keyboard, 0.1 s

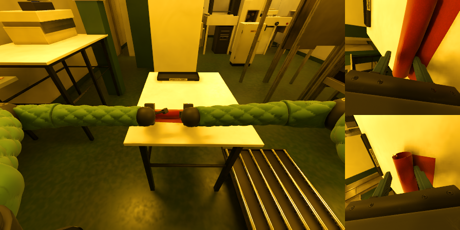R 81 491 604, 1 56 83, -1 83 -56, 54. L -116 491 606, 1 56 83, 0 83 -56, 54. Base. Camera 533, 0 64 76, 100 0 0

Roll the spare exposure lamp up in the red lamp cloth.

R> d1 r4 s7 k5 L> r5 s6 k6
